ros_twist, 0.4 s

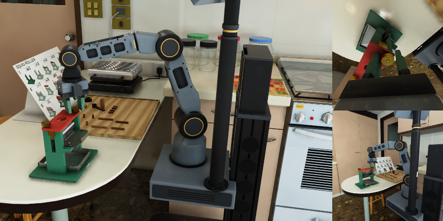R 467 149 961, 0 0 -100, -70 -71 1, 37. Base. Camera -53 1248 1436, 15 -91 -38, -98 -18 2

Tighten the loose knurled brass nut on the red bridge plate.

twist: {linear: {x: 0.000, y: 0.000, z: 0.000}, angular: {x: 0.00, y: 0.00, z: 0.00}}
gripper: {position: 0.018}
cmd_vel: {linear: {x: 0.000, y: 0.000}, angular: {z: 0.000}}
